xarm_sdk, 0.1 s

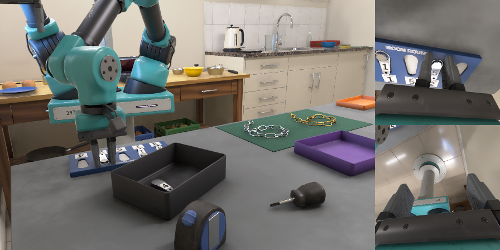R 527 -228 1076, 0 0 -100, 0 -100 0, 94. L 692 -69 804, 0 0 -100, 9 -100 0, 20. Camera 1302 -77 1046, -91 29 -29, 31 95 -2
right.set_servo_cartesian([526.7, -227.9, 1075.6, -180.0, 0.0, 0.0])
right.set_gripper_position(850)
left.set_servo_cartesian([691.5, -69.1, 804.1, -180.0, -0.2, 5.2])
left.set_gripper_position(184)

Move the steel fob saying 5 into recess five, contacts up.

left.set_servo_cartesian([691.4, -68.8, 803.8, -180.0, -0.2, 5.2])
left.set_gripper_position(4)
